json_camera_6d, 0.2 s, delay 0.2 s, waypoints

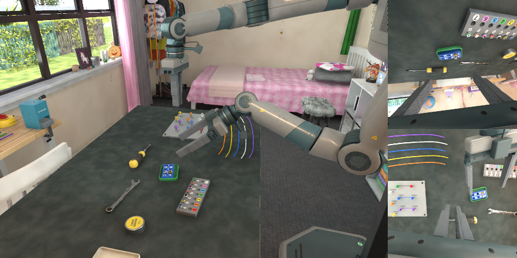R -62 -101 977, 1 91 42, -37 40 -84, 14. L -41 53 900, -82 51 24, 0 42 -91, 109. Camera 552, -1 -91 -42
{"right": {"position": [-0.062, -0.101, 0.977], "rotation": [0.928, 0.145, -0.343, -0.372, 0.396, -0.839], "gripper": 0.014}, "left": {"position": [-0.041, 0.053, 0.900], "rotation": [0.568, 0.746, 0.348, -0.003, 0.424, -0.905], "gripper": 0.109}}

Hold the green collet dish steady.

{"right": {"position": [-0.062, -0.101, 0.977], "rotation": [0.931, 0.137, -0.339, -0.365, 0.398, -0.842], "gripper": 0.014}, "left": {"position": [-0.036, 0.041, 0.894], "rotation": [0.570, 0.744, 0.349, 0.010, 0.419, -0.908], "gripper": 0.109}}
